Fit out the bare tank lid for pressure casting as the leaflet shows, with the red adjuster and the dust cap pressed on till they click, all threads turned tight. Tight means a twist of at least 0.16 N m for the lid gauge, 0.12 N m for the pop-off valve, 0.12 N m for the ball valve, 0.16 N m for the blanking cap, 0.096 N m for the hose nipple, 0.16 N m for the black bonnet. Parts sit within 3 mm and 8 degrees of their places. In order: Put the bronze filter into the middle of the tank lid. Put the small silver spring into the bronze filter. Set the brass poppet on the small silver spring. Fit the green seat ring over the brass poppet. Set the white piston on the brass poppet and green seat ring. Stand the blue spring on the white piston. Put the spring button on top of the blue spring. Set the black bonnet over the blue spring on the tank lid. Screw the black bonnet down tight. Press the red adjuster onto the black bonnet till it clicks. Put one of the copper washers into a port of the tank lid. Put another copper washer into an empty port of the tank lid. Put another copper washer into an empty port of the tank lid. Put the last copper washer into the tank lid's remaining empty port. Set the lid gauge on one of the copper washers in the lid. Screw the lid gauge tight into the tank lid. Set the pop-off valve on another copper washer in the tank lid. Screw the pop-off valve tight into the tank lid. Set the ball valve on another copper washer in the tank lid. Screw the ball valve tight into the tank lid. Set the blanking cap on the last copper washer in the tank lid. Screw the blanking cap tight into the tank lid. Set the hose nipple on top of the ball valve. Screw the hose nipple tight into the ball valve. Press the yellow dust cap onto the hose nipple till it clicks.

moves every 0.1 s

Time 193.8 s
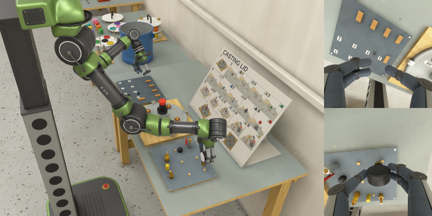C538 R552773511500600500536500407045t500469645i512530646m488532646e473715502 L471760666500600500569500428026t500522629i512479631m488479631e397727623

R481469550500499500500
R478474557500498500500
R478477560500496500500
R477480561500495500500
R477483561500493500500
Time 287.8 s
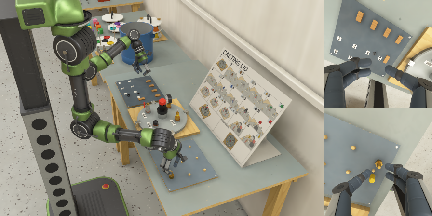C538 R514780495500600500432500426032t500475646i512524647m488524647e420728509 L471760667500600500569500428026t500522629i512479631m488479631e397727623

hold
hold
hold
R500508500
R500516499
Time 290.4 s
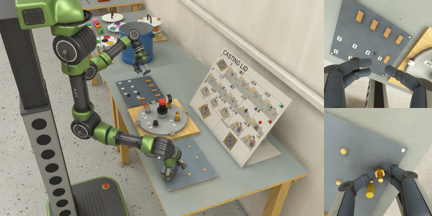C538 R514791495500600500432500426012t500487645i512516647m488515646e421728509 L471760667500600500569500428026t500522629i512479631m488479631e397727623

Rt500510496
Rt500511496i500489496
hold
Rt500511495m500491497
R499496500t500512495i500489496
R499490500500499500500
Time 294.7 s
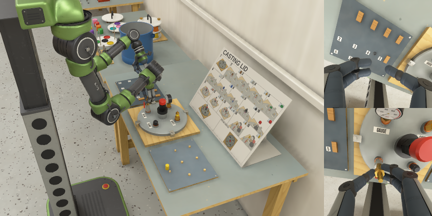C538 R482765608500600500558500419011t500487645i512515647m488514646e439725527 L471760667500600500569500428026t500522629i512479631m488479631e397727623

hold
R499503499
R499506500
R498508500
R499508499
R499506499
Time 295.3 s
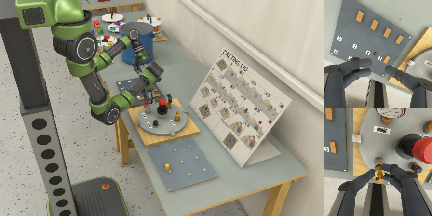C538 R482768608500600500558500419011t500487645i512515647m488514646e439725527 L471760667500600500569500428026t500522629i512479631m488479631e397727623

hold
hold
hold
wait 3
R500500498500504499500t500507497i500494498m500494498
R500500498500509499500t500499500i500499500m500499500
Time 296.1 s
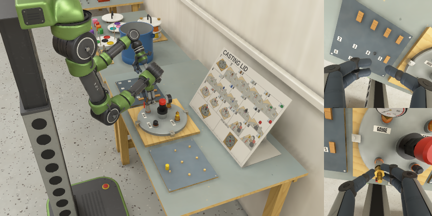C538 R482768608500600500557500418011t500487645i512514646m488514646e439725527 L471760667500600500569500428026t500522629i512479631m488479631e397727623

R499500499500515500500t500499500i500502500m500502500
R499500499501519500500t500498500i500503500m500503500
R499500499501521500500t500497500i500504500m500504500
R499500499501522500500t500491500i500508500m500508500
R499500499500522500500t500484499i500515500m500514500
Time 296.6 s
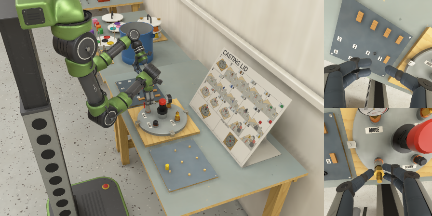C538 R482769608500600500534500406021t500481646i512519646m488519646e436726524 L471760667500600500569500428026t500522629i512479631m488479631e397727623

R500499499500523500500t500487500i500511500m500511500
R500499499500523500500t500493500
R499499499500523500500m500503500
R499499499500522499500
R499499499500521499500
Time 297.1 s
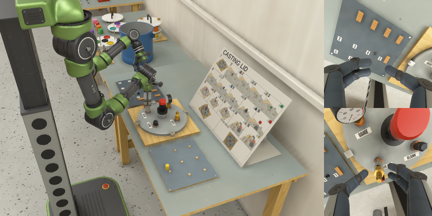C538 R482768608500600500502500400044t500469645i512530646m488530646e433727521 L471760667500600500569500428026t500522629i512479631m488479631e397727623

R499500499500519499500
R497499497501516500500
R485498488500510500500
R475497479
R481498478
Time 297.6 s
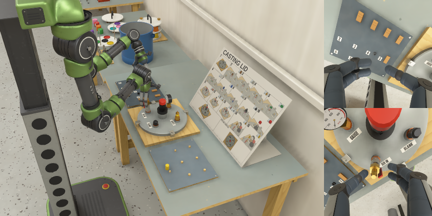C538 R479768605500600500481500402044t500469645i512530646m488530646e429728516 L471761667500600500569500428026t500522629i512479631m488479631e397727623

R497498485
R512499495
R518500500500500500500
R521500497
R522500491
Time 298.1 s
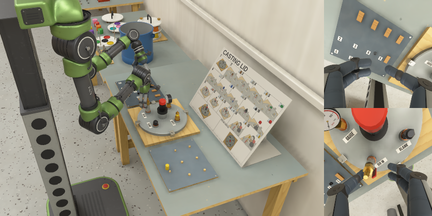C538 R480768603500600500482500402049t500464646i512530646m488530646e429728515 L471760667500600500569500428026t500522629i512479631m488479631e397727623

R520500488t500506499
R517500491t500508499
R503500511t500508499
R487499528
R470499519t500499500
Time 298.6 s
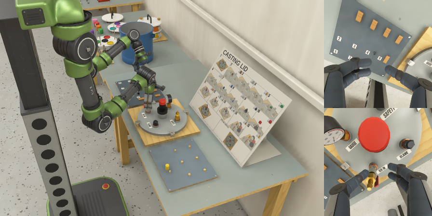C538 R485768604500600500481500402042t500471645i512530646m488530646e431728518 L471760666500600500569500428026t500522629i512479631m488479631e397727623

R463500496
R476500482
R495499483
R512499493
R518500499t500499500
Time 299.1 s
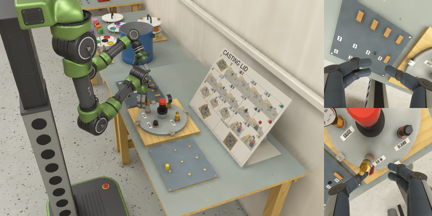C538 R477768602500600500482500402045t500468645i512530646m488530646e428728514 L471760667500600500569500428026t500522629i512479631m488479631e397727623

R521500498
R522500492t500503500
R521501488t500506499
R517500491t500507499
R503500510t500508499
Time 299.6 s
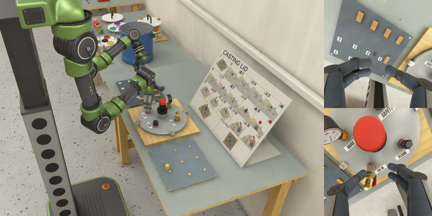C538 R486768601500600500481500402046t500468645i512530646m488530646e430728516 L471761667500600500569500428026t500522629i512479631m488479631e397727623

R486499528t500503500
R470499518t500500501
R463499496t500498500
R476500482
R495499484t500499500
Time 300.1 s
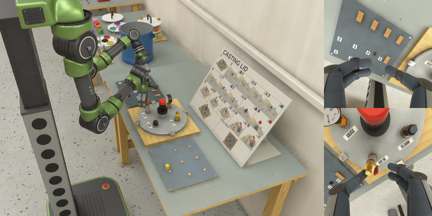C538 R477768604500600499481500402044t500469645i512530646m488530646e428728514 L471761667500600500569500428026t500522629i512479631m488479631e397727623

R512499493
R518500499
R521500498
R521500492
R520501488t500506499
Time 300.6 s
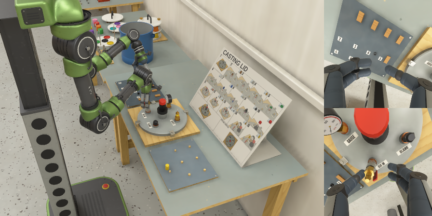C538 R482768603500600500482500402049t500464646i512530646m488530646e430728516 L471761667500600500569500428026t500522629i512479631m488479631e397727623

R517500491t500508499
R504500510t500508499
R490499530
R486499531t500499500
R490499520
